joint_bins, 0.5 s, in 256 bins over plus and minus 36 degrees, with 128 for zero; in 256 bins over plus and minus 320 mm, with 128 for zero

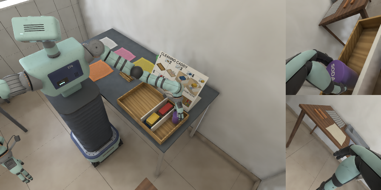R joints -41 93 33 126 81 -53 52, 365 -425 1003, 0 0 -100, 100 0 0, 81, tips 13 -10 103, 18 89 104, 3 90 105. L joints 51 35 8 41 70 -79 -22, 637 418 886, 0 0 -100, -92 40 0, 52, tips 12 -8 105, 18 -73 106, 3 -72 105. Torso joints 288. Base. Camera 908 -165 1858, -45 43 -78, 69 72 0

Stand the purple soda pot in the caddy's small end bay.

128 129 127 128 128 128 128 255 128 128 128 128 128 128 128 128 128 130 127 128 120 127 134 121 119 128 136 130 128 123 128 128 124 129 128 128 128 128
